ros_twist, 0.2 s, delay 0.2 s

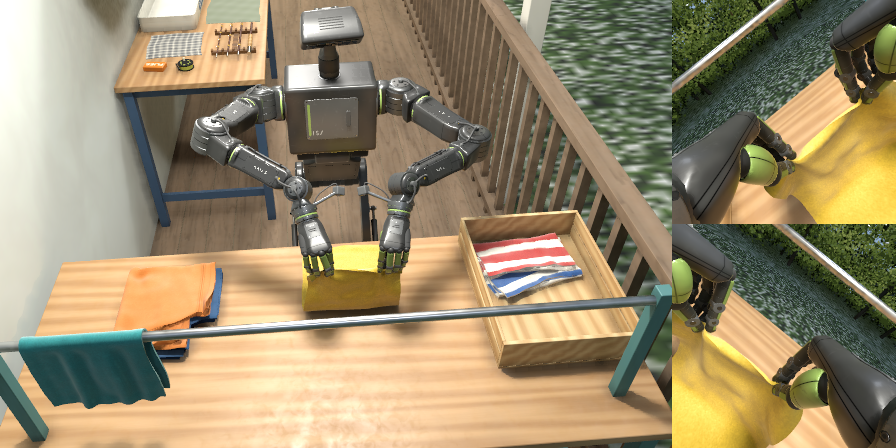R 628 -43 989, 19 15 -97, 95 21 22, 0, tips 16 39 125, 22 51 126, 9 52 126, -13 47 122, -28 49 109. L 627 102 984, 17 -15 -97, -96 20 -20, 0, tips 14 -38 125, 23 -50 126, 3 -50 126, -13 -47 121, -28 -49 110. Base. Camera 1729 -53 2119, -75 2 -66, 6 100 -3

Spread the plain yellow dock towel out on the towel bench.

right_twist: {linear: {x: 0.085, y: 0.001, z: -0.084}, angular: {x: 0.01, y: -0.07, z: -0.02}}
right_gripper: {position: 0.000}
right_thumb: {thumb_x: 0.000, thumb_y: 0.000, thumb_z: 0.000}
right_index: {index_x: 0.000, index_y: 0.000, index_z: 0.000}
right_middle: {middle_x: 0.000, middle_y: 0.000, middle_z: 0.000}
right_ring: {ring_x: 0.000, ring_y: 0.000, ring_z: 0.000}
right_little: {little_x: 0.000, little_y: 0.000, little_z: 0.000}
left_twist: {linear: {x: 0.084, y: 0.003, z: -0.084}, angular: {x: 0.01, y: -0.04, z: 0.00}}
left_gripper: {position: 0.000}
left_thumb: {thumb_x: 0.001, thumb_y: -0.006, thumb_z: -0.003}
left_index: {index_x: -0.001, index_y: 0.008, index_z: -0.004}
left_middle: {middle_x: 0.000, middle_y: 0.000, middle_z: 0.000}
left_ring: {ring_x: 0.000, ring_y: 0.000, ring_z: 0.000}
left_little: {little_x: 0.000, little_y: 0.000, little_z: 0.000}
cmd_vel: {linear: {x: 0.000, y: 0.000}, angular: {z: 0.00}}
